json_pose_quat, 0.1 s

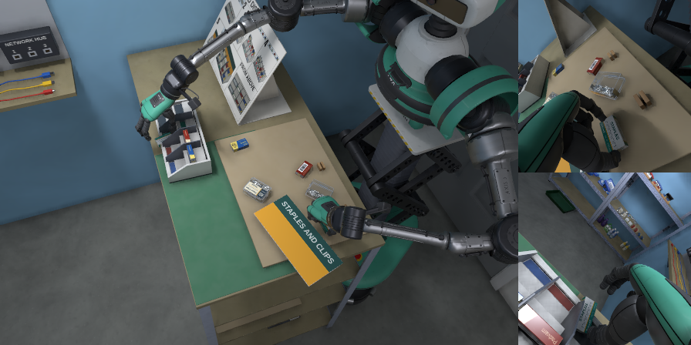R 735 -201 940, 3 -7 -100, 98 18 2, 59, tips 14 10 125, 24 84 126, 6 83 126, -10 40 66, -21 39 59. L 372 221 888, 0 -1 -100, -4 100 -1, 31, tips 15 -15 124, 15 -77 125, 7 -44 63, -10 -42 56, -22 -42 51. Base. Camera 756 674 1926, -21 -53 -82, -94 34 3
{"right": {"position": [0.735, -0.201, 0.940], "rotation": [0.034, 0.640, 0.768, -0.015], "gripper": 0.059, "thumb": [0.014, 0.010, 0.125], "index": [0.024, 0.084, 0.126], "middle": [0.006, 0.083, 0.126], "ring": [-0.010, 0.040, 0.066], "little": [-0.021, 0.039, 0.059]}, "left": {"position": [0.372, 0.221, 0.888], "rotation": [0.002, 0.022, -1.000, 0.003], "gripper": 0.031, "thumb": [0.015, -0.015, 0.124], "index": [0.015, -0.077, 0.125], "middle": [0.007, -0.044, 0.063], "ring": [-0.010, -0.042, 0.056], "little": [-0.022, -0.042, 0.051]}, "base": [0.000, 0.000, 0.000]}

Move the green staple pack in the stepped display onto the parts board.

{"right": {"position": [0.735, -0.201, 0.935], "rotation": [0.034, 0.640, 0.767, -0.014], "ring": [-0.010, 0.040, 0.065]}, "left": {"position": [0.371, 0.221, 0.887], "gripper": 0.015, "thumb": [0.016, -0.028, 0.122], "index": [0.017, -0.063, 0.123], "little": [-0.021, -0.042, 0.051]}}
